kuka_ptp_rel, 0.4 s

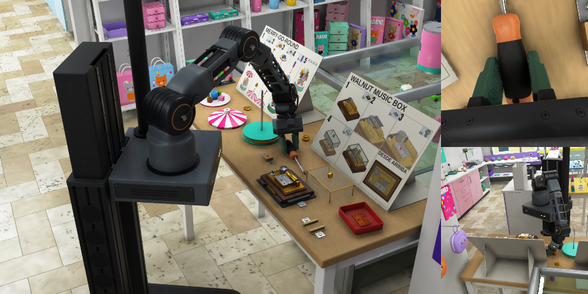R joints -53 62 81 -25 52 141, 398 350 22, 14 -37 -92, -94 -34 0, 33. Torso joints 586. Base. Camera 400 -1330 1027, -13 85 -51, 99 13 -3

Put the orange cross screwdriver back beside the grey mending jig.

GRIP(51.1)
